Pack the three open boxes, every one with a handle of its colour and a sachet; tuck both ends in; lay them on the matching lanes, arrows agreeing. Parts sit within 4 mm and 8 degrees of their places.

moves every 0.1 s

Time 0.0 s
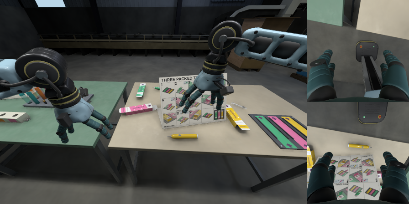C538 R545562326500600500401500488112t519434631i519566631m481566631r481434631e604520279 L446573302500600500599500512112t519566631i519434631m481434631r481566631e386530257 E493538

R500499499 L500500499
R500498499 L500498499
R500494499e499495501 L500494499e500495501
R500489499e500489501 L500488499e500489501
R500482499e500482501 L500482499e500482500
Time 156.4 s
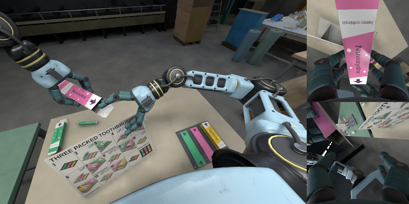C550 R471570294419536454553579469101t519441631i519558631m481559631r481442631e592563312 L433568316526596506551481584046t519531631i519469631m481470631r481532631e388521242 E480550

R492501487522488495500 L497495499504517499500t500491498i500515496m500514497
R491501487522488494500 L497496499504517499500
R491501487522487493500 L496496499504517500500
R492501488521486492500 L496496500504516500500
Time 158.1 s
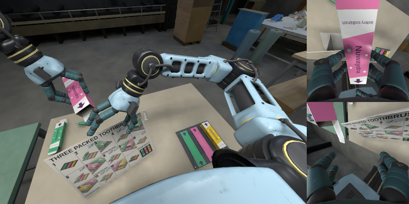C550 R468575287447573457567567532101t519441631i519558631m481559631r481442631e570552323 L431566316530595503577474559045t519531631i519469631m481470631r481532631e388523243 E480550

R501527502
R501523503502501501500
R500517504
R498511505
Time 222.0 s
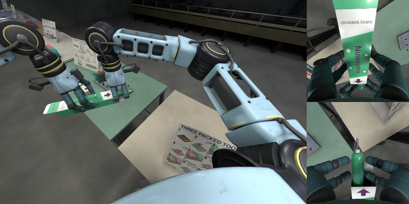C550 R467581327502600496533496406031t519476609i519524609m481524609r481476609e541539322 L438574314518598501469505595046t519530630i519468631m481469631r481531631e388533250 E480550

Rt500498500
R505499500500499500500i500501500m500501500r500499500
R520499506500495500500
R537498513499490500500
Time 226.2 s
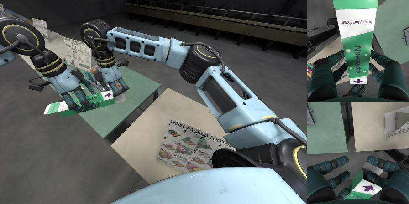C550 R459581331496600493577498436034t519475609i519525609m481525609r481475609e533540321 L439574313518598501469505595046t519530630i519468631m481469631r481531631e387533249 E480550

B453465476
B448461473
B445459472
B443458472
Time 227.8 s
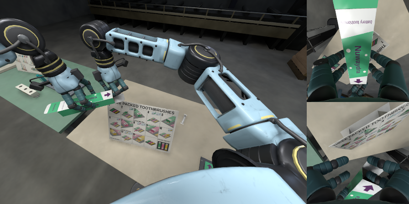C550 R458581331496600493577498436034t519475609i519525609m481525609r481475609e535541320 L438575314518598500469505595046t519530630i519468631m481469631r481531631e389533249 E480550

hold
hold
hold
hold
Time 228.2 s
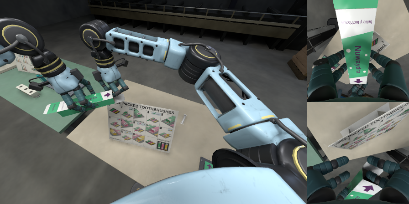C550 R458581331496600493577499436034t519475609i519525609m481525609r481475609e534541321 L438574314518598501469505595046t519530630i519468631m481469631r481531631e387533250 E480550

hold
hold
hold
hold
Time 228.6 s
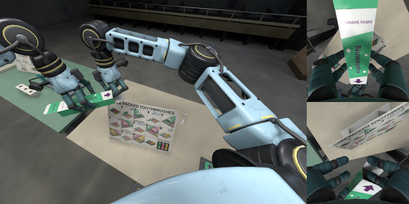C550 R458581331496600493577498436034t519475609i519525609m481525609r481475609e534541320 L438574314518598501469505595046t519530630i519468631m481469631r481531631e388533249 E480550

R505499499t500501500i500499500m500499500r500501500
R520501504500503500500t500502499i500498499m500497499r500503499
R536504510500506500500t500504499i500495498m500495498r500505498
R552513515500506499500t500501500i500499500m500499500r500501500
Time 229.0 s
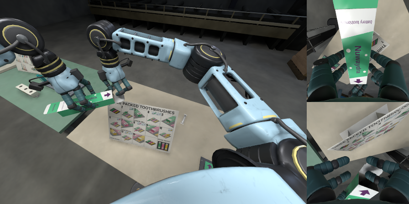C550 R464582333496600493575499433029t519478608i519523608m481522608r481478608e539541322 L438574314518598501469505595046t519530630i519468631m481469631r481531631e388533250 E480550

R561524517
R566537518501500499500t500498501m500502501r500498501
R567544519501498499500
R569547520501496499500
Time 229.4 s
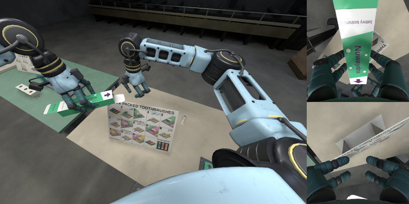C550 R482592339496600494574499433031t519476609i519523609m481523609r481477609e556546324 L438574314518598501469505595046t519530630i519468631m481469631r481531631e387533249 E480550

R571543520501495499500
R574535521501495498500
R577527522501495498500
R580518523501495498500
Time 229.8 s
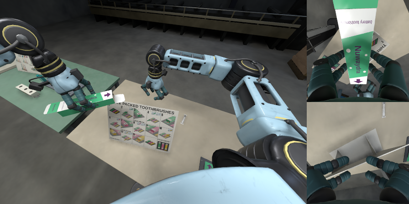C550 R504603346497600495577499437031t519476609i519523609m481524609r481477609e575552321 L438574314518598501469505595046t519530630i519468631m481469631r481531631e387533249 E480550

R582513524501495499500
R581512524501495499500
R578516523501495499500
R572526521502495499500
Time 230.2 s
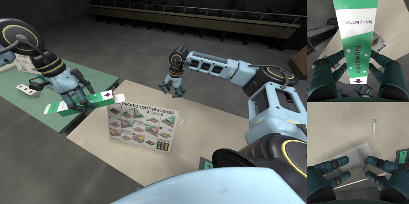C550 R528608354498600496581500441031t519476609i519523609m481524609r481477609e592554314 L438574314518598501469505595046t519530630i519468631m481469631r481531631e387533250 E480550

R565538519502496499500
R556551516502496499500
R550562514502496498500e514511487
R545569513502495498500e508513491
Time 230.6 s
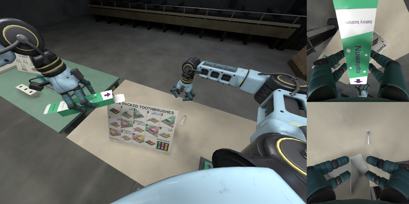C550 R546623359499600497583500445031t519476609i519523609m481524609r481477609e600557307 L438574314518598501469505595046t519530630i519468631m481469631r481531631e387533250 E480550

R543573512502495499500e504514494
R542574511502495499500
R542574511502495499500
R539569510503496499500
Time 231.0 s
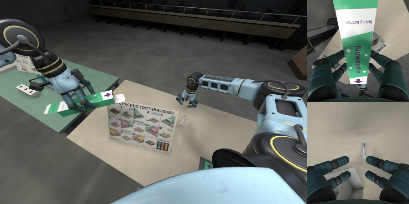C550 R559646363500600498586499449031t519476609i519523609m481524609r481477609e600562306 L438574314518598501469505595046t519530630i519468631m481469631r481531631e387533250 E480550

R535561509503496500500
R527548507
R519534505502498500500
R510520502
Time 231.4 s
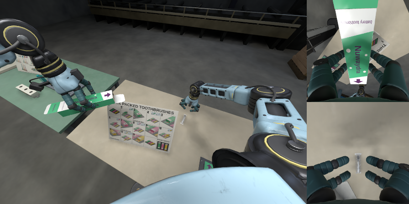C550 R567661366499600499588500452031t519476609i519523609m481524609r481477609e598567306 L438574314518598501469505595046t519530630i519468631m481469631r481531631e387533250 E480550

hold
R501503499
hold
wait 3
R498499499
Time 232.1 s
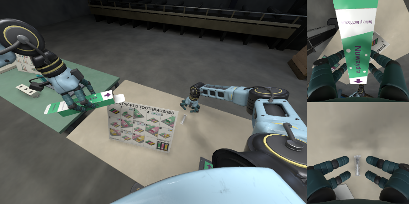C550 R568662366500600500588500452031t519476609i519523609m481524609r481477609e598568307 L438574314518598501469505595046t519530630i519468631m481469631r481531631e387533250 E480550

hold
hold
R498499499
hold
